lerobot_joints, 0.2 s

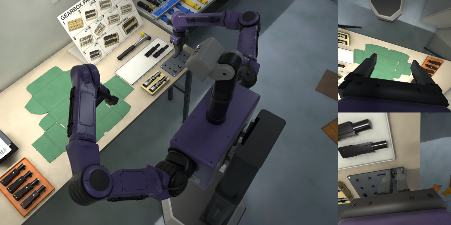R joints 111 73 54 93 -59 -88 -130, 493 -446 27, 0 0 -100, -11 -99 0, 16. L joints 152 44 54 107 96 111 -167, 428 189 309, 0 0 -100, 0 100 0, 94. Torso joints 687. Base. Camera -108 499 1260, 29 -41 -86, -82 -57 0
{"right_j1.pos": 111.3, "right_j2.pos": 73.0, "right_j3.pos": 53.8, "right_j4.pos": 93.5, "right_j5.pos": -58.8, "right_j6.pos": -88.1, "right_j7.pos": -130.3, "right_grip.pos": 17, "left_j1.pos": 151.7, "left_j2.pos": 43.6, "left_j3.pos": 53.7, "left_j4.pos": 106.8, "left_j5.pos": 96.3, "left_j6.pos": 110.7, "left_j7.pos": -166.5, "left_grip.pos": 100, "t1.pos": 686.5, "forward.pos": 0.0, "left.pos": 0.0, "turn_left.pos": 0.0}

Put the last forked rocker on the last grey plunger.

{"right_j1.pos": 111.3, "right_j2.pos": 72.9, "right_j3.pos": 53.8, "right_j4.pos": 93.4, "right_j5.pos": -58.8, "right_j6.pos": -88.0, "right_j7.pos": -130.4, "right_grip.pos": 14, "left_j1.pos": 151.7, "left_j2.pos": 43.6, "left_j3.pos": 53.7, "left_j4.pos": 106.8, "left_j5.pos": 96.3, "left_j6.pos": 110.7, "left_j7.pos": -166.5, "left_grip.pos": 100, "t1.pos": 686.5, "forward.pos": 0.0, "left.pos": 0.0, "turn_left.pos": 0.0}
